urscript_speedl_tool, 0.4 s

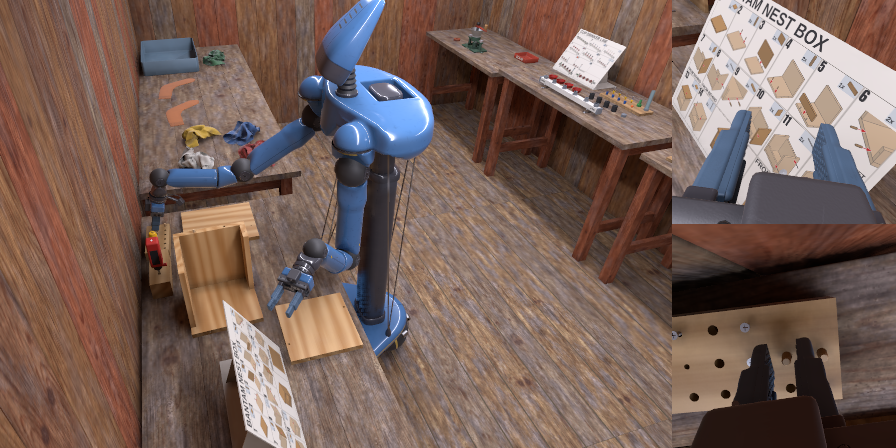R -719 1231 1634, -24 97 -8, -31 0 95, 20. L -144 1053 1009, -42 27 -86, -90 0 44, 50. Base. Camera 1300, 1 60 80, 100 -2 0

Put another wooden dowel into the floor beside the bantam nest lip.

speedl(in_tool([-0.005, 0.000, 0.022, 0.00, 0.00, 0.00]), a=5) # right
rq_move(201) # right
speedl(in_tool([0.000, 0.000, 0.000, 0.00, 0.00, 0.00]), a=5) # left
rq_move(119) # left
set_base([0.000, 0.000, 0.000])
